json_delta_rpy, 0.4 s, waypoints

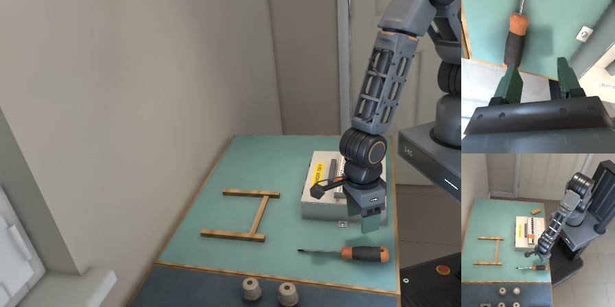R 405 129 84, -1 -1 -100, 0 -100 1, 54. Base. Camera 755 797 703, -10 -87 -49, -97 20 -16

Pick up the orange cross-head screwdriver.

{"arm": {"position": {"x": -7.4, "y": 43.9, "z": -23.9}, "rotation": {"roll": 0.4, "pitch": -0.1, "yaw": -28.1}}}
